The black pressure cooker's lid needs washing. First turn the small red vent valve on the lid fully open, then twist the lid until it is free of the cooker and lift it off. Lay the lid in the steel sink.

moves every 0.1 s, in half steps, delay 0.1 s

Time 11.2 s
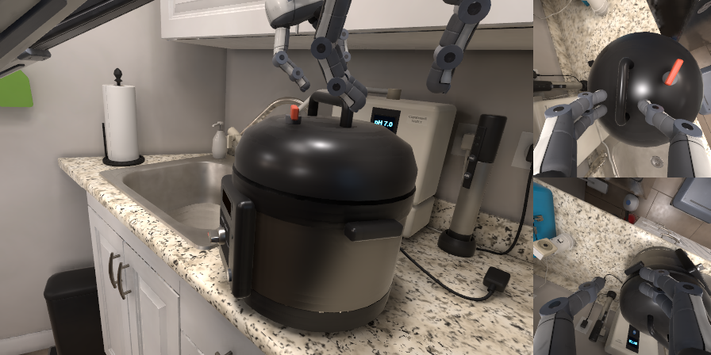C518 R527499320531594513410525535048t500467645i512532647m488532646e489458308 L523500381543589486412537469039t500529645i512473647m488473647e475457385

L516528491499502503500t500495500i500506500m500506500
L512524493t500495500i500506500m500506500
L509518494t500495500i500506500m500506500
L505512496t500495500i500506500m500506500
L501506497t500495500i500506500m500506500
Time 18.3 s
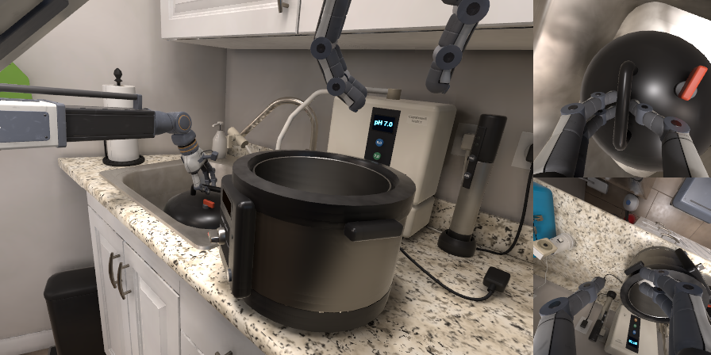C518 R527499321531594513410525535048t500467645i512532647m488532646e489458308 L460596497534590527477536409009t500515644i512488646m488489646e424538460

L499526498
L499518498
L499512498
L497512499
L497512497
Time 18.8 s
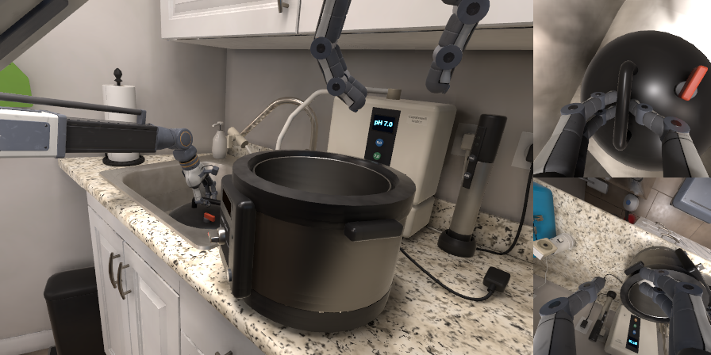C518 R527499321531594513410525535048t500467645i512532647m488532646e489458308 L461606498534590527477536409009t500515644i512488646m488489646e424546461

L497510497
L499502496
hold
hold
L497498499
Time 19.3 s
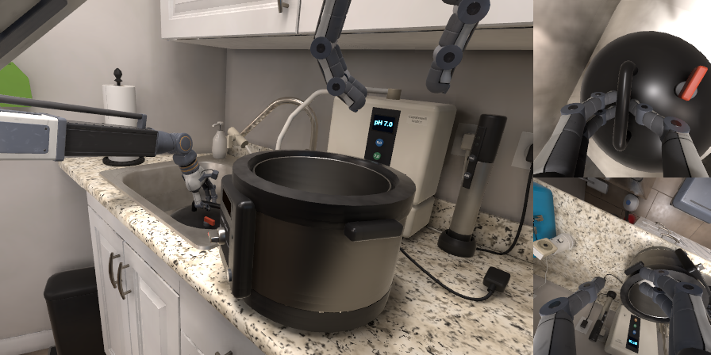C518 R527499321531594513410525535048t500467645i512532647m488532646e489458308 L461609497534590527477536410009t500515644i512488646m488490646e424549461

L498504501t500473486i500523489m500523488
Lt500490496i500508497m500508497
L497504499500500500500t500501500i500499500m500499500
Lt500502500i500498500m500498500
L497502499t500503500i500498500m500497500
L494486496t500504500i500497500m500496500
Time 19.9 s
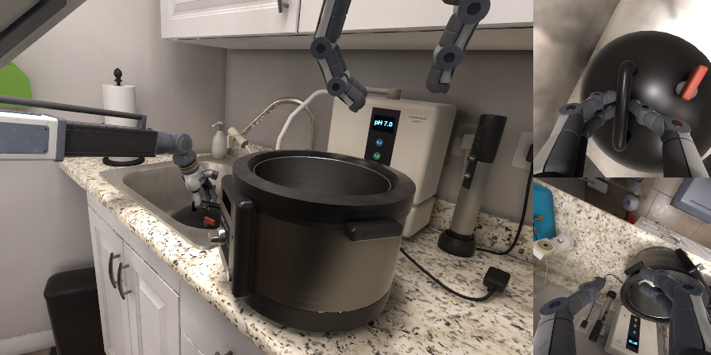C518 R527499320531594513410525535048t500467645i512532647m488532646e489458308 L461609497535590527477536410013t500517644i512486647m488488646e424550461

L487466490t500515501i500487500m500485500
L481446484t500526500i500479500m500478500
L478430478t500531500i500473500m500472500
L476414473t500528500i500471500m500471500
L475404471t500514500
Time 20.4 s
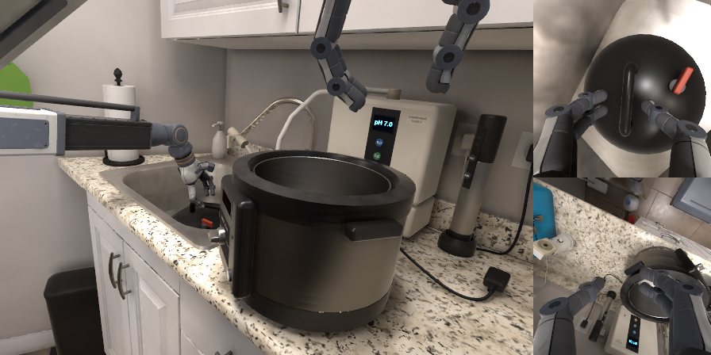C518 R527499321531594513410525535048t500467645i512532647m488532646e489458308 L457600495535590527477536410056t500541645i512467647m488468647e421542458

L475398469t500505500
L477398468
L477404470
L481414473
L486434480
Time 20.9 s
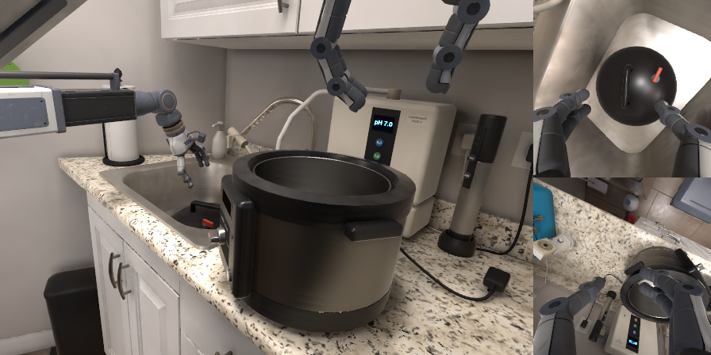C518 R527499321531594513410525535048t500467645i512532647m488532646e489458308 L451574487535590527477536410090t500554645i512447647m488448647e414518449

L490456487
L493478492
L497490497
hold
hold
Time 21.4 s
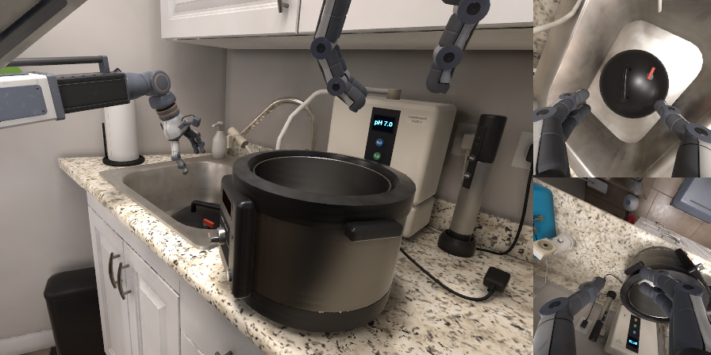C518 R527499321531594513410525535048t500467645i512532647m488532646e489458308 L449566484534590527477536410090t500554645i512447647m488448647e413513447

hold
hold
L499498498
hold
L499498498
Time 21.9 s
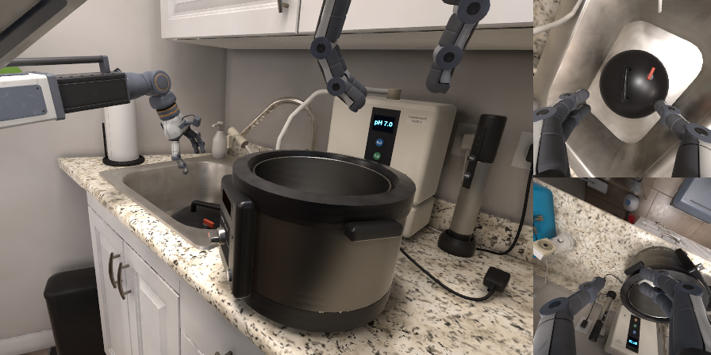C518 R527499321531594513410525535048t500467645i512532647m488532646e489458308 L449566484534590527477536410090t500554645i512447647m488448647e413513447

L499498498
hold
hold
hold
hold
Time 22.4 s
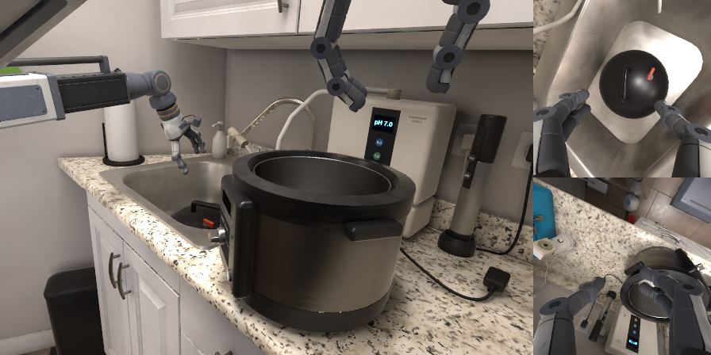C518 R527499321531594513410525535048t500467645i512532647m488532646e489458308 L449566484534590527477536410090t500554645i512447647m488448647e413513447

hold
hold
hold
hold
hold
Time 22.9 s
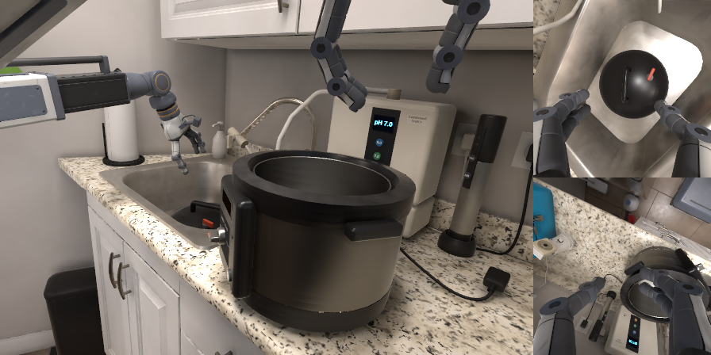C518 R527499321531594513410525535048t500467645i512532647m488532646e489458308 L449566484534590527477536410090t500554645i512447647m488448647e413513447

hold
hold
hold
hold
R497498499
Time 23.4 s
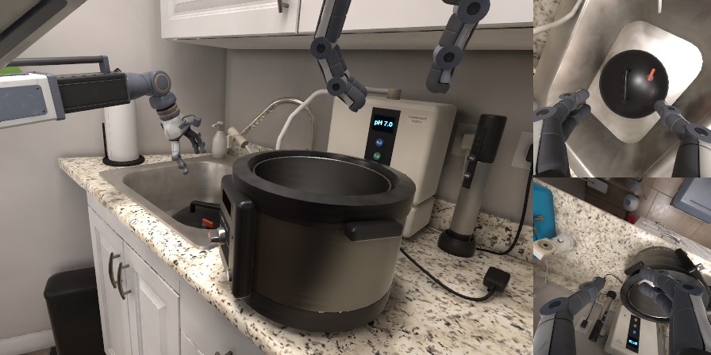C518 R527499321531594513410525535048t500467645i512532647m488532646e489458308 L449566484534590527477536410090t500554645i512447647m488448647e413513447

hold
hold
hold
hold
hold
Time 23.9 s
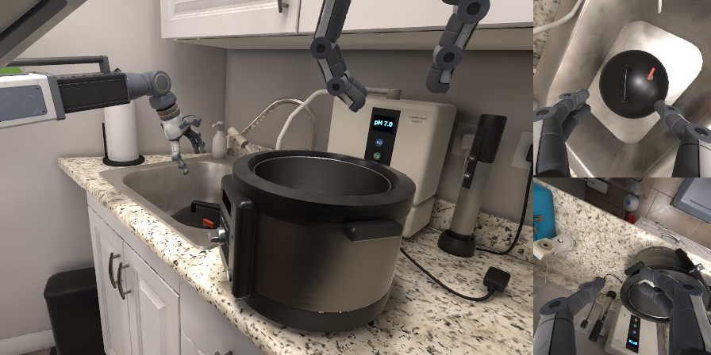C518 R527499321531594513410525535048t500467645i512532647m488532646e489458308 L449566484534590527477536410090t500554645i512447647m488448647e413513447

done
